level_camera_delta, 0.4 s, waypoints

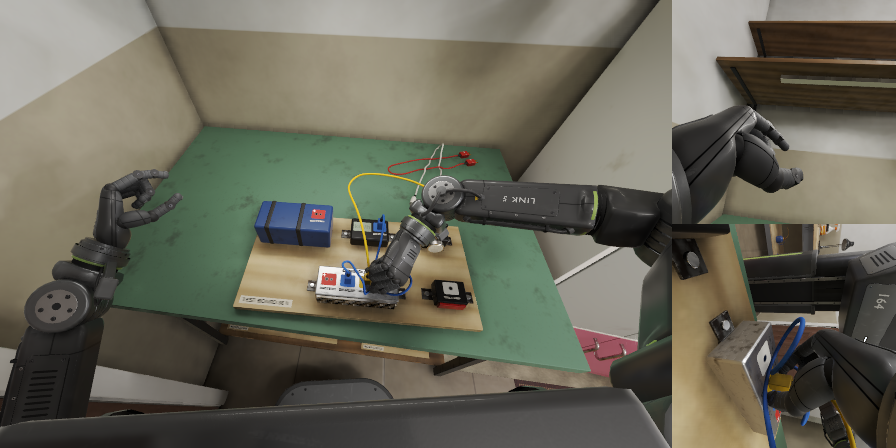R 67 463 211, -70 72 3, -11 -7 -99, 14, tips 12 21 105, 13 58 105, 6 37 59, -8 34 52, -18 33 49. L -273 293 293, 68 16 72, 36 78 -52, 15, tips 13 -20 105, 13 -59 105, 6 -37 62, -8 -34 55, -18 -33 50. Base. Head -3 53. Camera 531, 0 80 60, 100 0 0

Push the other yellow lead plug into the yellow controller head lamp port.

R529469498508500499504t500497500i500503500m500500502r500500502l500500501 L500500499500500500499i500500500m500501500r500500500l500500500 B500500500 E501500
